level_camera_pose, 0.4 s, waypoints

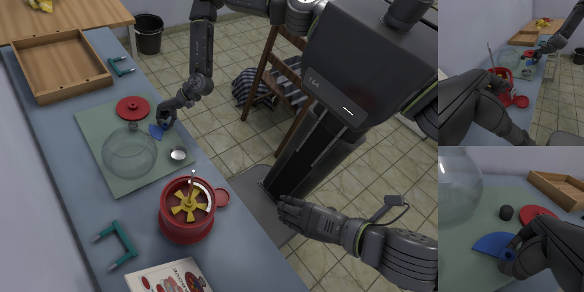R -85 719 589, -9 91 -40, -97 1 24, 8, tips 13 23 104, 13 51 105, 6 36 60, -8 33 53, -18 33 48. L 265 487 213, 12 82 56, 98 0 -22, 81, tips 13 10 103, 18 -89 104, 3 -90 105, -11 -90 102, -24 -88 86. Base. Camera 1528, 13 80 58, 99 -16 0
R479680397491591460403501524008t500500500i500500500m500500500r500500500l500500500 L566622303512582556598500478081t500500500i500500500m500500500r500500500l500500500 B500500500

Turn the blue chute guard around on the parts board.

R479679397505591460401500488000t500508498i501493498m500500495r500500498l500500497
